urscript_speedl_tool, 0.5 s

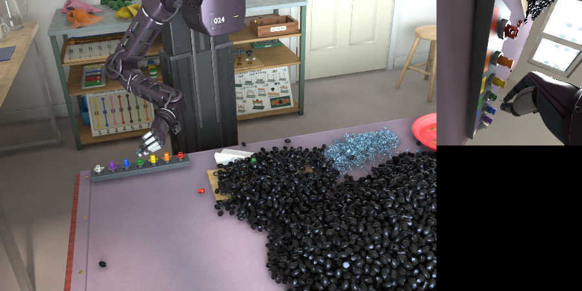R -272 670 1171, -83 43 -36, 40 0 -92, 0, tips 13 31 105, 14 45 106, 5 37 60, -8 33 53, -18 33 48. Base. Camera 733, -3 49 87, 100 7 0

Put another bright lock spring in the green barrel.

speedl(in_tool([0.018, 0.002, 0.012, 0.00, 0.00, 0.00]), a=5)
rq_move(255)
set_thumb([0.000, 0.000, 0.000])
set_index([0.000, 0.000, 0.000])
set_middle([0.000, 0.000, 0.000])
set_ring([0.000, 0.000, 0.000])
set_little([0.000, 0.000, 0.000])
set_base([0.000, 0.000, 0.000])
